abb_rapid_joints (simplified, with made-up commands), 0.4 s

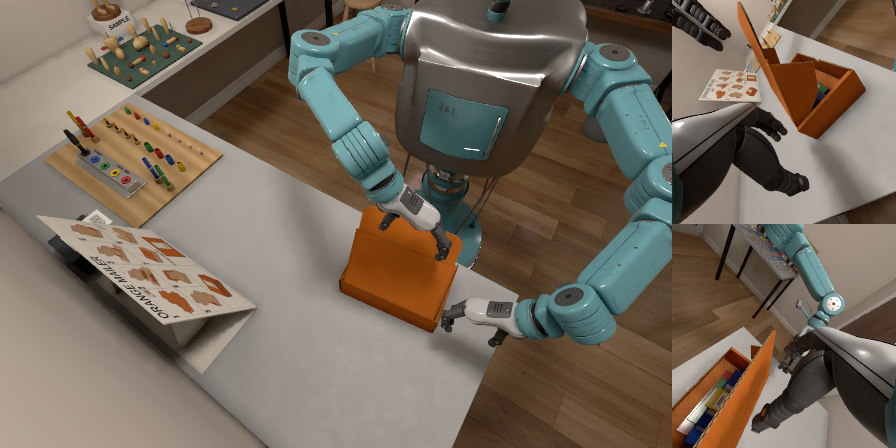R joints 115 15 -99 65 129 -62 -43, 569 11 270, 1 0 -100, 5 100 0, 96, tips 15 -12 123, 21 106 124, 4 106 125. L joints 98 31 -97 56 127 -62 -80, 639 182 129, 17 -1 -99, 0 100 0, 70, tips 15 -4 124, 21 -89 125, 4 -89 126. Torso joints 240. Base. Camera 932 63 853, -47 -28 -83, -45 89 -5
T_ROB_R: MoveAbsJ [115.5,14.7,-98.7,65.4,128.9,-62.4,-42.8], v10, fine, tool0;
T_ROB_R: g_MoveTo 96.0;
T_ROB_R: Set_thumb [15.0,-12.3,122.7];
T_ROB_R: Set_index [20.9,105.6,124.1];
T_ROB_R: Set_middle [4.1,106.4,125.1];
T_ROB_L: MoveAbsJ [97.8,31.4,-96.5,55.6,126.9,-61.6,-80.4], v10, fine, tool0;
T_ROB_L: g_MoveTo 69.9;
T_ROB_L: Set_thumb [15.0,-4.3,124.2];
T_ROB_L: Set_index [21.4,-89.3,125.2];
T_ROB_L: Set_middle [4.3,-89.1,125.5];
Set_torso [240.1];
Set_base [0.0,0.0,0.0];

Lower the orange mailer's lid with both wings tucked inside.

T_ROB_R: MoveAbsJ [115.0,11.9,-98.1,63.2,128.4,-62.6,-41.6], v50, fine, tool0;
T_ROB_R: Set_thumb [15.1,-12.5,122.7];
T_ROB_R: Set_index [20.8,105.2,124.5];
T_ROB_R: Set_middle [4.1,105.8,125.3];
T_ROB_L: MoveAbsJ [97.9,31.5,-96.5,55.7,126.9,-61.5,-80.4], v10, fine, tool0;
T_ROB_L: g_MoveTo 69.8;
T_ROB_L: Set_thumb [15.1,-4.6,124.1];
T_ROB_L: Set_index [21.3,-89.6,125.1];
T_ROB_L: Set_middle [4.3,-89.6,125.5];
Set_base [0.1,-0.1,0.0];
